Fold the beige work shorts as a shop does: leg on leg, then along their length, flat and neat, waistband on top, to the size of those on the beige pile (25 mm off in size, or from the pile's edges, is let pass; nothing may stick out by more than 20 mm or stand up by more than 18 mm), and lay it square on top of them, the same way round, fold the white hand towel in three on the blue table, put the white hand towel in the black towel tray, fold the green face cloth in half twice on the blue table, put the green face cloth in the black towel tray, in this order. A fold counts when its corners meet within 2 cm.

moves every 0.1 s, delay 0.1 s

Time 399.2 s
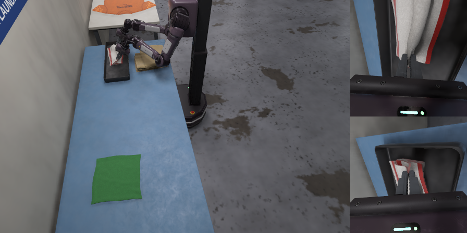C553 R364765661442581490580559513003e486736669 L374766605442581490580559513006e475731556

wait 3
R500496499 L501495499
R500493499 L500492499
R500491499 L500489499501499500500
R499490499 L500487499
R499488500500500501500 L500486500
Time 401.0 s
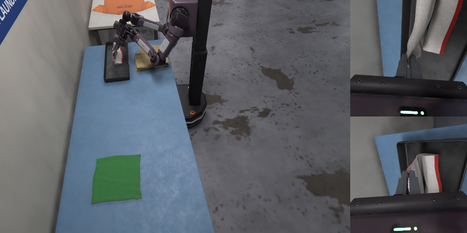C553 R363747661439578490577562513003e482736669 L373743604439578490577562513006e467726551

R501480499499500502500 L502477500500500502500
R501479499499500502500 L502477500500500502500
R501479500500500502500 L502477500499500502500
R502479500500500502500 L502477500499500502500
R502479500500500502500 L502477500500500502500
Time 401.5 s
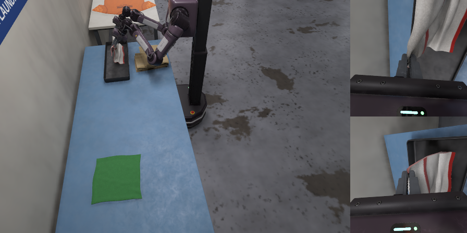C553 R363736661436576489575565513003e479735668 L374731604436576489575565513006e462721548

R502479500500500502500 L503478500500500502500
R503480500 L503479500500500502500
R504481500499500502500 L503479500500500502500e495495499
R504481501 L504480500499499502500e495496499
R504481501500500502500 L504481500e494495499
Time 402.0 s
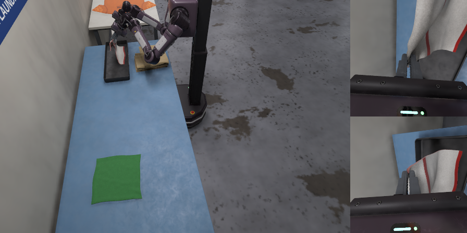C553 R364725661433574488573568512003e477734667 L374720604434574489573567513006e458717546

R504482500 L504482500500500502500e494494500
R504484500500500501500 L504483500e494494500
R504485501500500501500 L504484500
R504486501500500501500 L504486500500500501500
R504487500500500501500 L504487501
